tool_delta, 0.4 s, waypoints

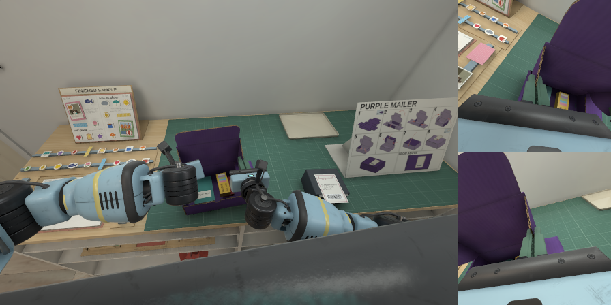R 44 479 398, -16 22 96, 99 4 16, 3. L -151 467 356, -24 66 71, 94 -3 34, 2. Base. Camera 630, 0 74 67, 100 0 0

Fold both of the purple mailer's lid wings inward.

R510498510500482501498 L516503505501482501498 B500500500
